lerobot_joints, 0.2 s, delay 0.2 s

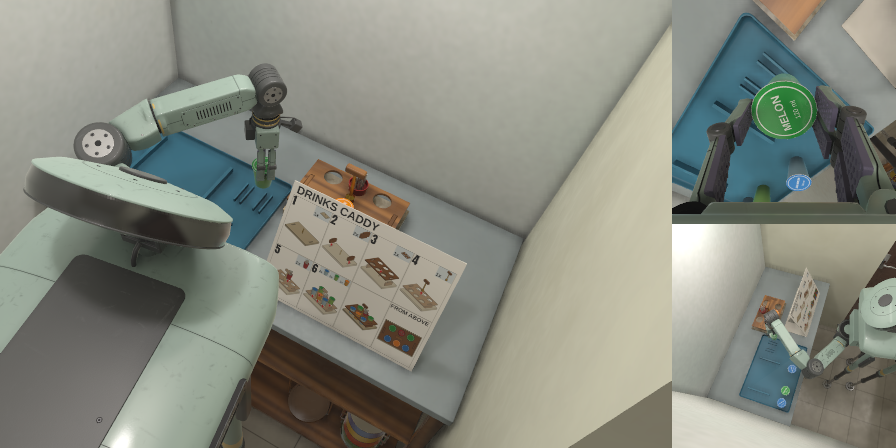R joints -59 109 76 104 68 99 11, 685 32 182, -1 0 -100, -86 -50 1, 58. Torso joints 618. Base. Camera -225 -311 1219, 61 9 -79, 30 -94 13
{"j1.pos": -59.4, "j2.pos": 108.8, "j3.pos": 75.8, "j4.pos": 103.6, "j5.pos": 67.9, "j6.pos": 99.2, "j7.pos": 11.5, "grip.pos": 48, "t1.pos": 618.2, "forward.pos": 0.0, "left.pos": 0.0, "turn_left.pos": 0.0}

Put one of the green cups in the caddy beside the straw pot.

{"j1.pos": -42.4, "j2.pos": 111.5, "j3.pos": 80.1, "j4.pos": 86.6, "j5.pos": 68.8, "j6.pos": 100.7, "j7.pos": 11.8, "grip.pos": 47, "t1.pos": 618.2, "forward.pos": -0.1, "left.pos": 0.3, "turn_left.pos": 0.0}
